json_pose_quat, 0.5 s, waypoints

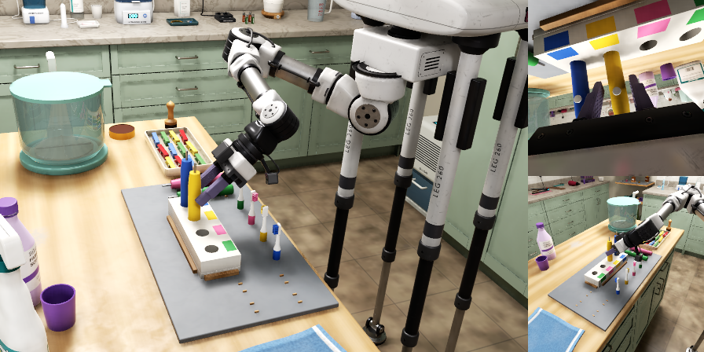R 734 -17 106, 72 -23 -66, 30 95 0, 41. Camera 1312 873 692, -57 -68 -45, -78 62 6
{"arm": {"position": [0.734, -0.017, 0.106], "rotation": [0.408, 0.141, 0.900, -0.062], "gripper": 0.041}}

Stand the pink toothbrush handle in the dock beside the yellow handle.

{"arm": {"position": [0.675, -0.046, 0.133], "rotation": [0.236, 0.149, 0.959, -0.037]}}
